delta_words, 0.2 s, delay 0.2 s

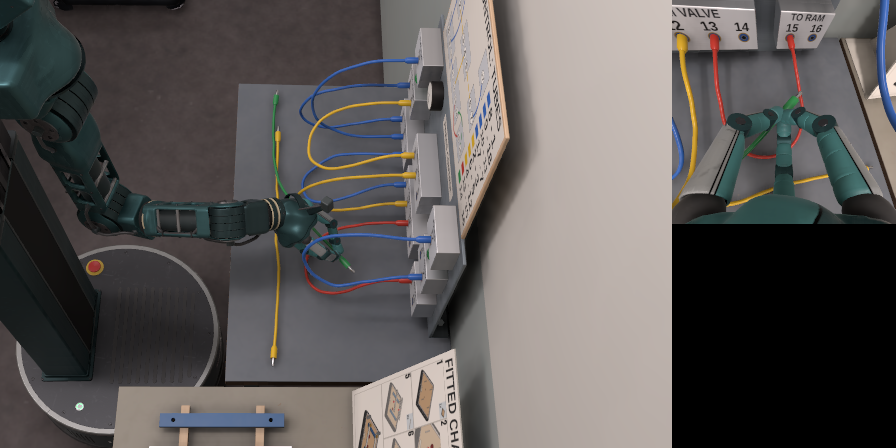R 86 1500 695, 70 68 -23, -48 22 -85, 0, tips 0 -9 153, 2 1 150, -7 4 154. Base. Camera 2428, 5 89 45, 100 -6 0

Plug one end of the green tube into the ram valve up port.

R right 47 up 13 away 21 tipaway 7 ccw 16 tipright 14 open 23t500521487i481489485m525486481 B500500500
